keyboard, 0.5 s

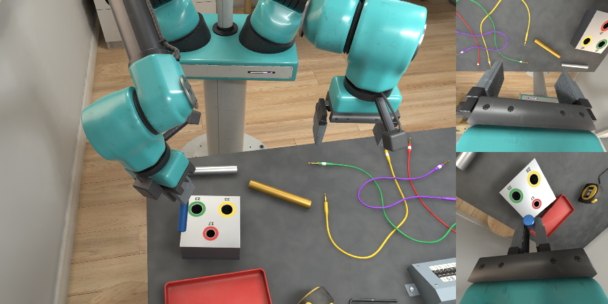R -82 544 355, 35 93 3, 84 -30 -45, 15. L 208 456 416, 0 100 0, -100 0 2, 94. Camera 732, 0 77 63, 100 0 0

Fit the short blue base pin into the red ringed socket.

R> d16 r10 s8 i14 e13 l7 x15
